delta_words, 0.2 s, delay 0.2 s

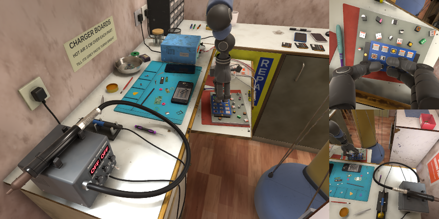R 237 577 724, 6 100 -5, 3 -5 -100, 11, tips 0 -18 159, 15 14 159, -15 17 161. Base. Camera 1382, -2 66 75, 100 4 0

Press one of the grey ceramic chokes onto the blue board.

R right 68 up 4 near 55 tipnear 1 cw 4 open 1t500500500i500503500m500500499 B500500500
